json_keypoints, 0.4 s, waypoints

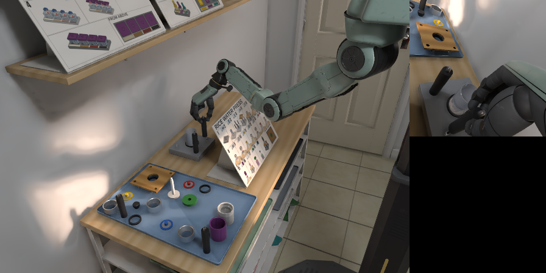R 746 -124 154, 0 0 -100, 67 74 0, 16, tips 20 38 149, 31 72 149, 8 74 149, -13 52 68. Base. Camera -70 902 877, 53 -66 -53, -80 -59 -6
{"arm": {"points": [745.9, -123.8, 273.7, 733.8, -137.1, 153.7, 757.9, -110.6, 153.7], "thumb": [19.8, 37.8, 149.2], "index": [31.1, 71.8, 149.4], "middle": [7.6, 73.8, 149.0], "ring": [-13.5, 52.2, 67.7]}, "base": [0.0, 0.0, 0.000]}

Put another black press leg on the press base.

{"arm": {"points": [737.0, -125.1, 267.7, 729.6, -135.9, 148.0, 743.6, -120.5, 147.5], "thumb": [20.5, 47.7, 146.7], "index": [30.1, 68.9, 148.9], "middle": [7.7, 68.4, 147.6], "ring": [-13.5, 51.6, 67.6]}, "base": [-0.2, 0.0, 0.000]}
